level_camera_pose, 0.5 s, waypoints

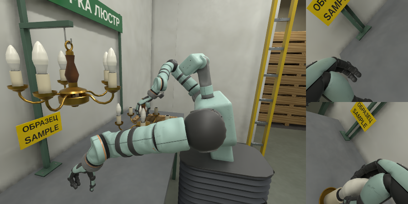R -51 286 851, 1 100 -1, -100 1 -8, 28, tips 12 19 104, 21 60 105, 6 60 105. L -229 413 444, 0 100 0, 97 0 -26, 45, tips 12 -10 104, 20 -68 105, 6 -68 105. Base. Camera 498, 0 24 97, 100 -2 0
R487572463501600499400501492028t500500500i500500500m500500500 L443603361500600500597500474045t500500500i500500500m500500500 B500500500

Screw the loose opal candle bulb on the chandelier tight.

R487571463500600500425500566030t500498500i500501500m500501500 Lt500499500
